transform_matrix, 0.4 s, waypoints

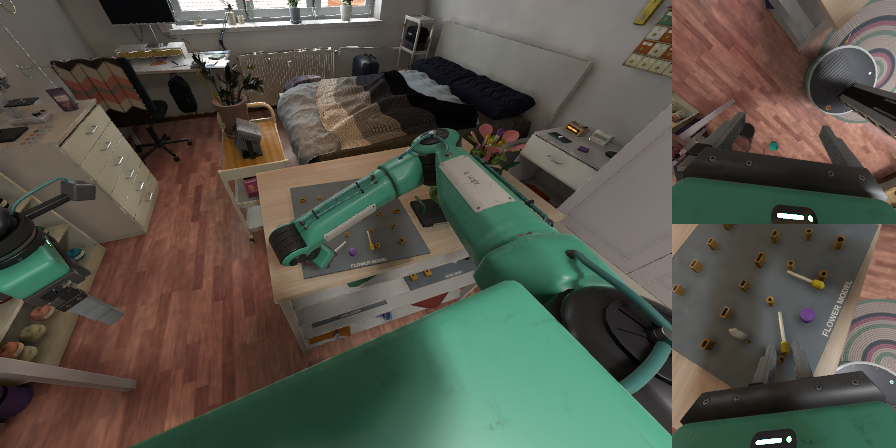R 487 -139 885, 28 -53 -80, -89 -46 0, 24. L 411 285 1103, -1 1 -100, -83 -55 0, 110. Base. Camera 137 -17 1449, 60 -24 -76, -36 -93 1
right matrix: 0.365 -0.889 0.276 0.487 -0.713 -0.457 -0.532 -0.139 0.599 -0.003 -0.801 0.885; gripper: 0.024
left matrix: 0.554 -0.833 -0.006 0.411 -0.833 -0.554 0.005 0.285 -0.007 0.002 -1.000 1.103; gripper: 0.110
base: 0.000 0.000 0.000

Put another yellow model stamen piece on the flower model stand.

right matrix: 0.365 -0.889 0.276 0.494 -0.713 -0.458 -0.531 -0.153 0.598 -0.003 -0.801 0.864
left matrix: 0.554 -0.833 -0.006 0.411 -0.833 -0.554 0.005 0.285 -0.008 0.002 -1.000 1.103
